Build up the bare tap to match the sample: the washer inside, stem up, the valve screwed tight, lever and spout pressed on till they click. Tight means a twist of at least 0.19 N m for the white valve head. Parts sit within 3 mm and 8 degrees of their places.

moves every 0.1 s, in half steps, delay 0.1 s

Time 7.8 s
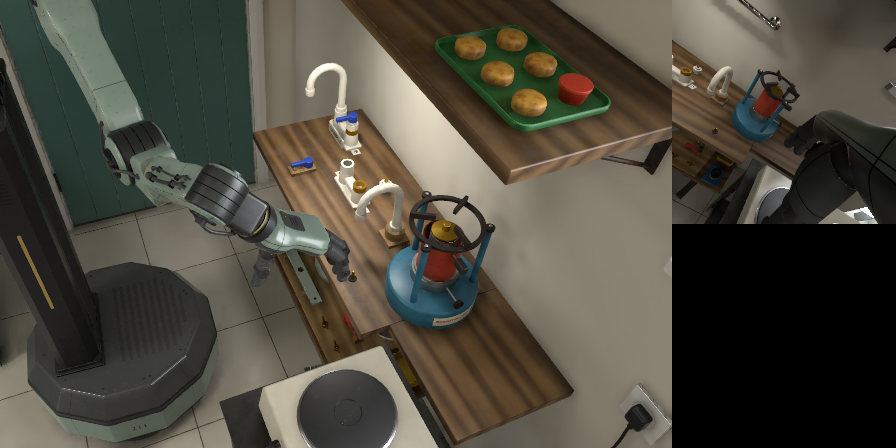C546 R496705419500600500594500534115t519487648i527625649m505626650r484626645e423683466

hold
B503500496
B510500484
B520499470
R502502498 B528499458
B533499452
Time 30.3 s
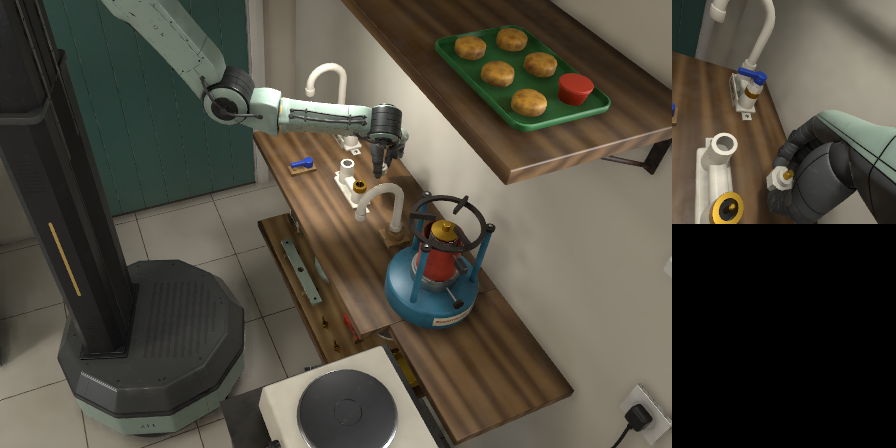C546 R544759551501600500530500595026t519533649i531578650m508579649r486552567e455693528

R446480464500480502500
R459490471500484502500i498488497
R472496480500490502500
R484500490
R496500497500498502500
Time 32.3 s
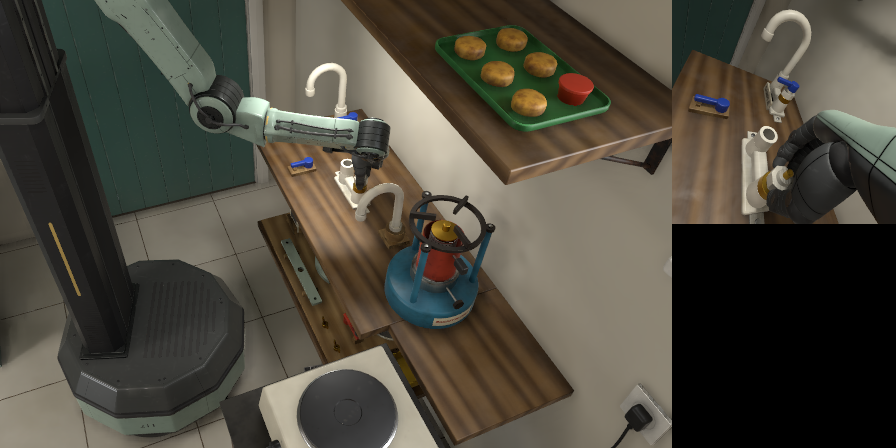C546 R533761543499600501516499599026t520533648i531578650m508579649r486552567e449697525

R500500500502500502500
R500502500
R498506500502500500500
R498508500
hold
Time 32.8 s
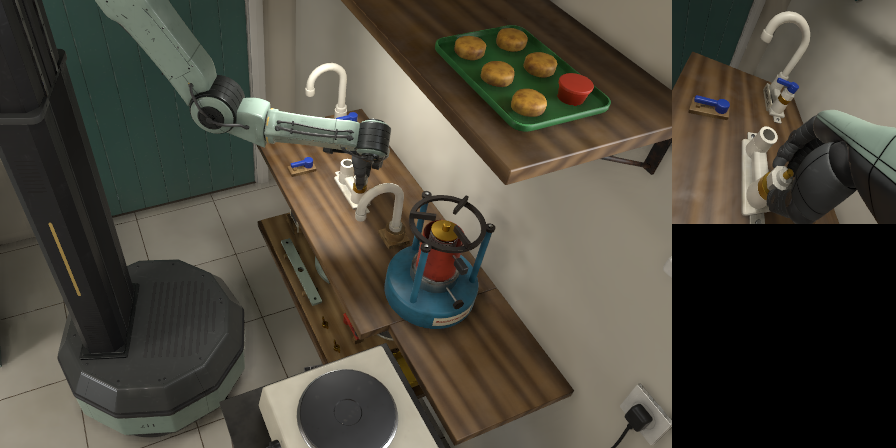C546 R532761543499600502516498599026t519534648i531578650m508579649r486552567e449697525

hold
R500504500
R498500500
hold
R500502500502500502500t504522494i498487496
R500506500
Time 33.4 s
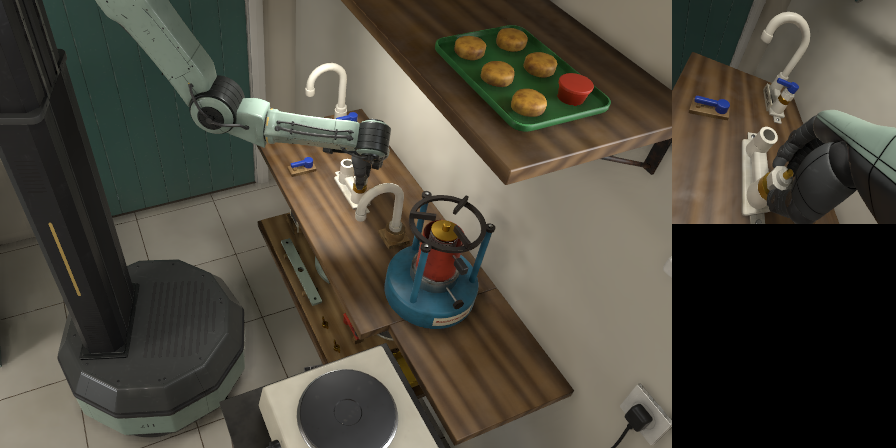C546 R532761543498600502516498599026t519534648i531578650m508579649r486552567e449697525

R500508500
hold
R498508500
hold
hold
R498504500
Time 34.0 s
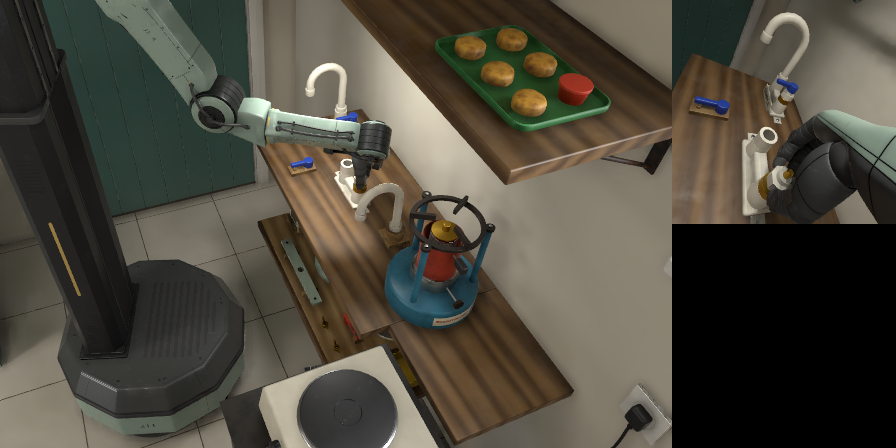C546 R532762543498600503516498599026t520534648i531578650m508579649r486552567e450696524

R498500500
R500500500502500502500
R500502500504500503500
R502502500502500502500
hold
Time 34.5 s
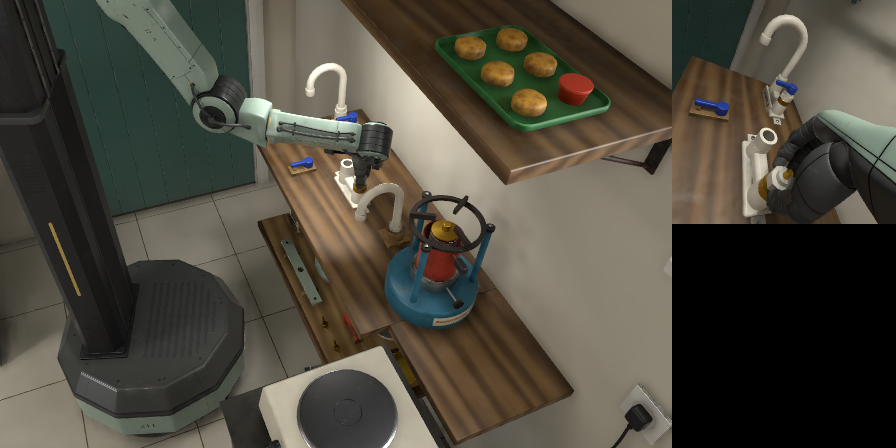C546 R532761543497600504516497599026t520533649i531578650m508579649r486552567e450696524

R502502502
R499502504
R498502502
R496502499
hold
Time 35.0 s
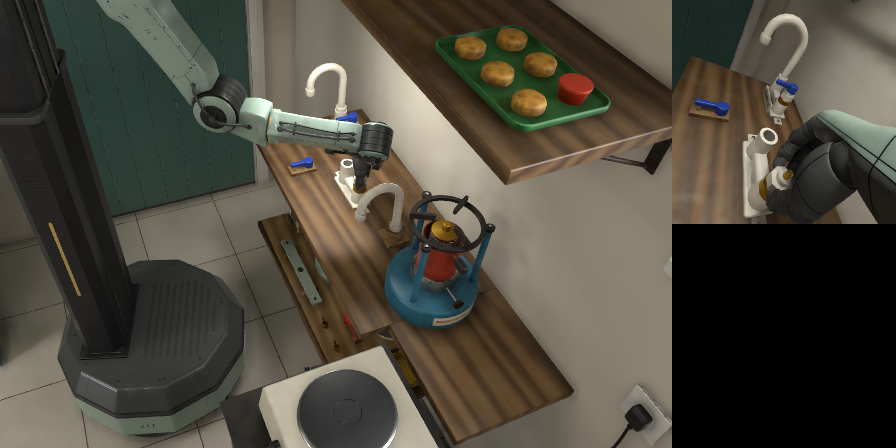C546 R532762543496600504516497599026t520533649i531578650m508579649r486552567e451696524

R496498497
R499498496
hold
R501498496
R502498498
hold
R502498500
R500502500
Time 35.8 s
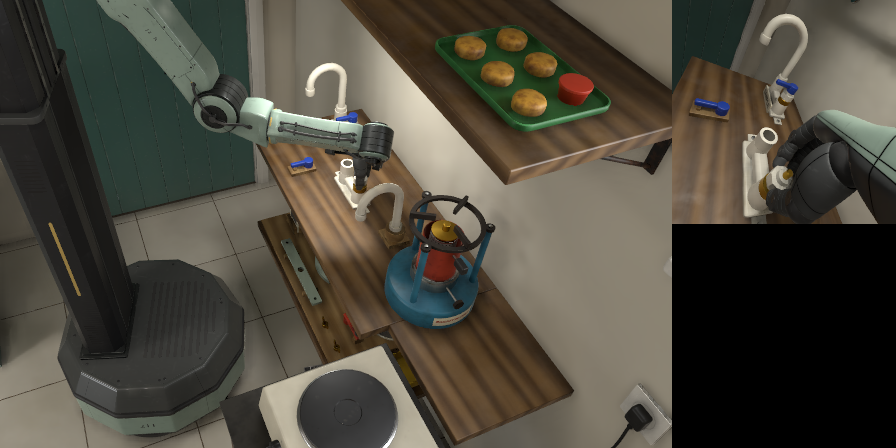C546 R532762543496600504516497599026t520533649i531578650m508579649r486552567e451696524

R498504500
hold
hold
R498504498500512500500t503524493i497486496m499489496
R498502498500526500500
R498502498500544500500i497485495
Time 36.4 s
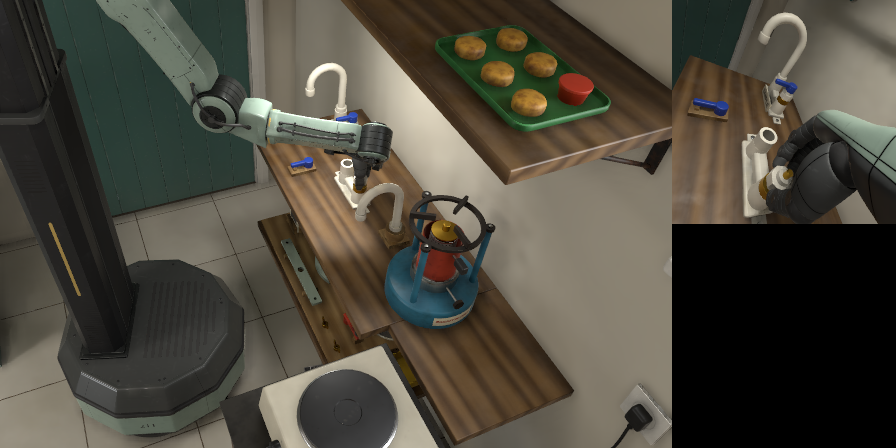C546 R532762543496600504520497598026t520534649i531578650m508579649r486552567e449697524

R498502498500558500500
R498502498500568500500
R498502500500574500500
R498502500498572498500
R498502500498568498500
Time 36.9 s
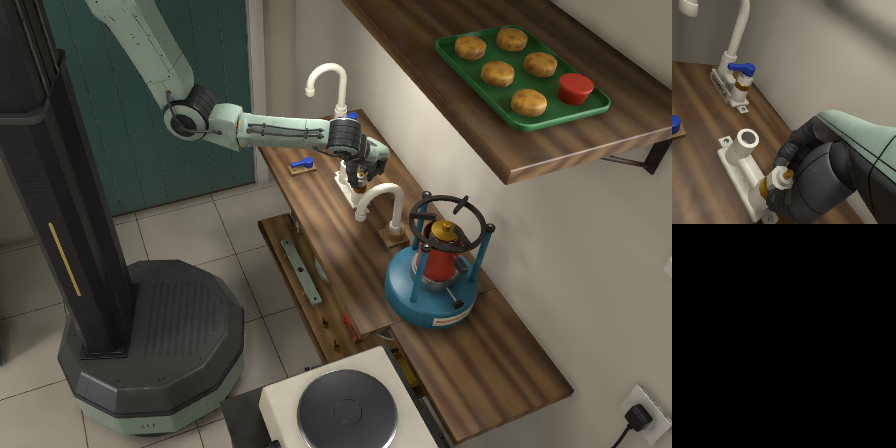C546 R532762543498600506568497573026t520534649i531578650m507579649r486552567e431705528

R498502498500562498500
R498502498500552498500
R498500500498538500500
R498500498498520500500
hold
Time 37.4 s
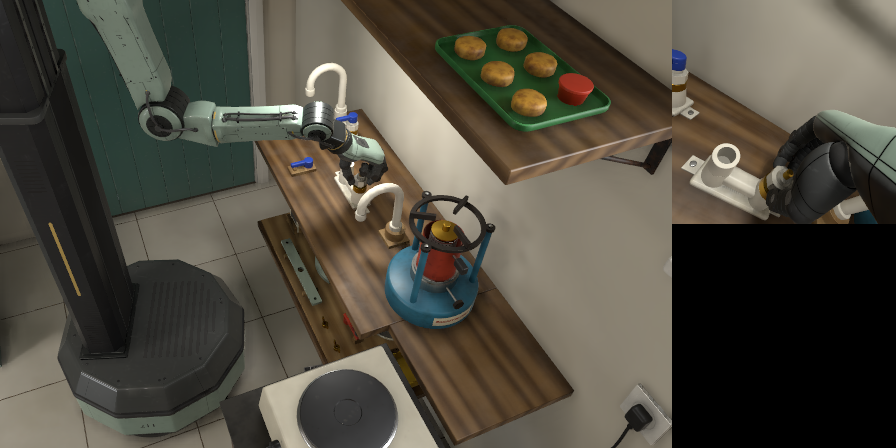C546 R532762543502600505596497529026t520534649i531578650m507579649r486552567e418709532

hold
R508502518495500503500t501519495i498488497m500491497
R519502539491500504500t500507498i499495499m500497499
R529502545493498503500t502501500i501502501m500502501
R543502540i501507502m500504501
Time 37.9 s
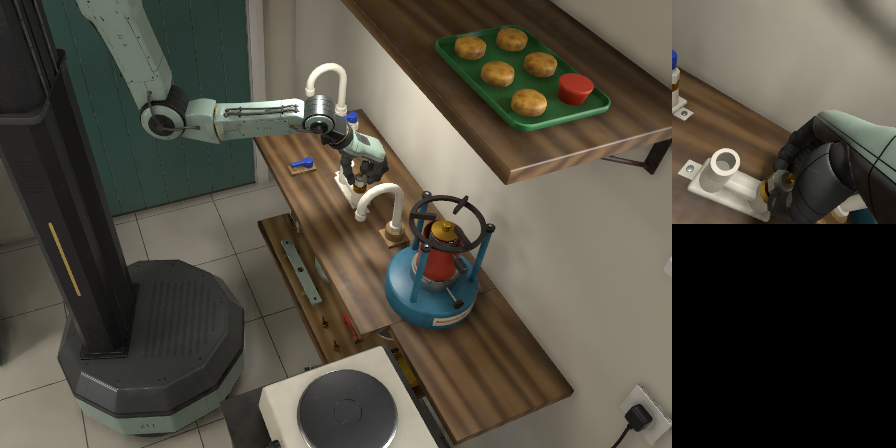C546 R533762545500600501597500526026t516529649i529572649m507576649r486552567e419709533

R550500523t501506499i501507501
R548500504t498505499m500503500
R537498481t498501499i500504500m500503500
R525498468t498494500i500507500m500507500r500499503
R511500466t496493500m500505500r500498506
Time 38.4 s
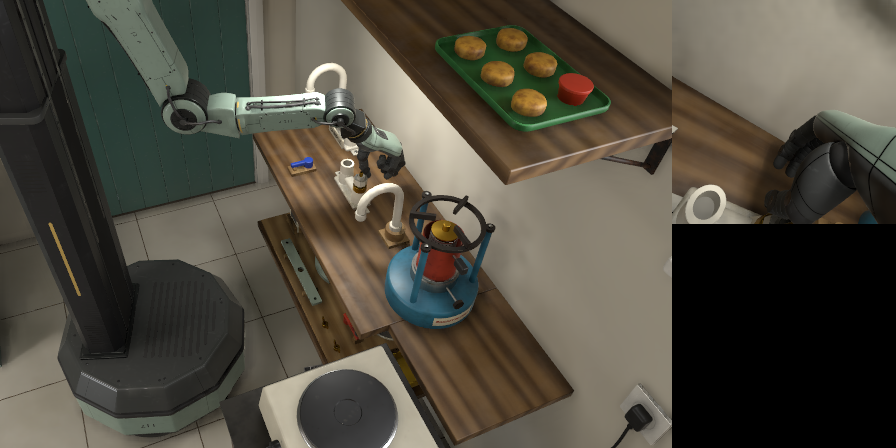C546 R544763550499600500596501527030t523532649i531580650m507581650r486552567e430706534

R497502465t495491500m501503500r500499506
R481504465t494490500r500499506
R467504473t495489501r500499506
R458504485t498488501r500498505
R457504501t501490501r500499504
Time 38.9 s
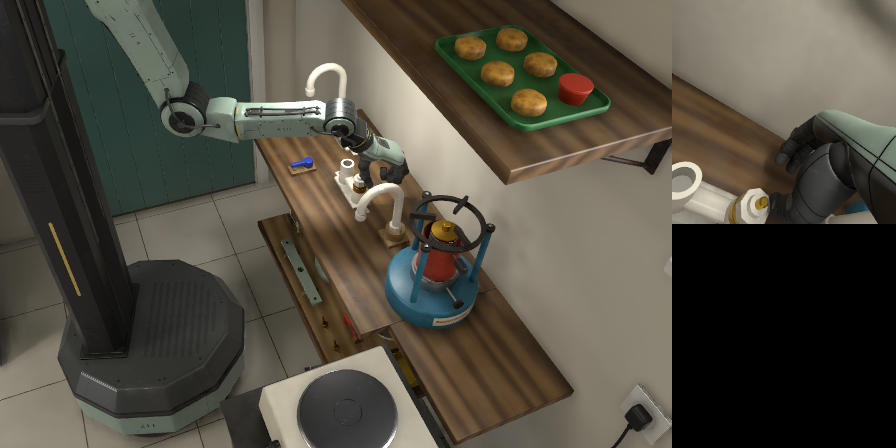C546 R543762541500600500596500527038t516529648i531586650m508586650r486550576e429706532

R464502517r500499502
R473502529t503500500
R489500534t503505500
R503500533t502506500
R518500532t502506500
